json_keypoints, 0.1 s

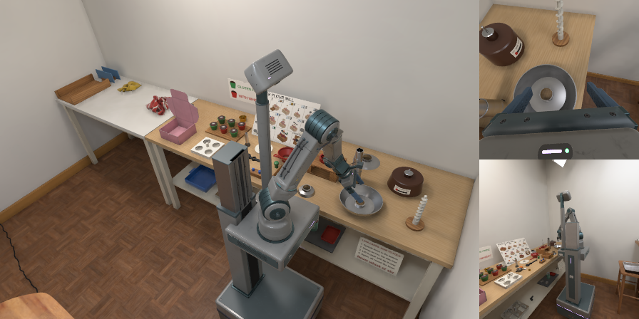R 293 379 931, 59 20 -78, 32 -95 0, 110. Base. Camera 560 -749 2069, -51 58 -64, 80 59 -10
{"arm": {"points": [222.1, 355.0, 1024.9, 271.9, 440.9, 931.3, 313.8, 317.8, 930.9]}, "base": [0.0, 0.0, 0.000]}

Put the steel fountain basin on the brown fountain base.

{"arm": {"points": [198.4, 367.9, 1008.0, 239.1, 454.8, 911.0, 288.8, 334.7, 911.3]}, "base": [-0.1, 0.0, 0.000]}
